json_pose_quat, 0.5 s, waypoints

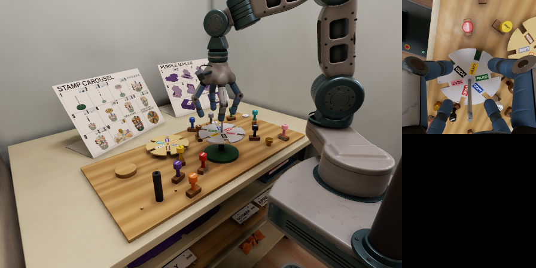R 453 80 196, 0 0 -100, 90 -44 0, 79, tips 0 -47 157, 53 0 158, 0 51 157, -53 0 158. Base. Camera -85 543 452, 73 -53 -43, -60 -80 -2
{"arm": {"position": [0.453, 0.080, 0.196], "rotation": [0.002, 0.848, 0.531, 0.002], "gripper": 0.079, "thumb": [0.000, -0.047, 0.157], "index": [0.053, 0.000, 0.158], "middle": [0.000, 0.051, 0.157], "ring": [-0.053, 0.000, 0.158]}, "base": [0.000, 0.000, 0.000]}

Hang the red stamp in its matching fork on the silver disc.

{"arm": {"position": [0.438, 0.119, 0.182], "rotation": [-0.001, 0.851, 0.526, 0.001], "gripper": 0.043, "thumb": [0.000, -0.031, 0.157], "index": [0.029, 0.000, 0.158], "middle": [0.000, 0.032, 0.157], "ring": [-0.030, 0.000, 0.158]}}
